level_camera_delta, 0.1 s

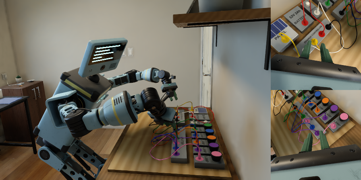R 135 408 933, 43 74 51, 77 -1 -64, 22. L 252 482 1559, 24 74 -63, -94 1 -35, 29. Base. Camera 631, -1 25 97, 100 6 0

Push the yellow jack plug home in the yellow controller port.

R500500500 L497451507500500500500 B500500500
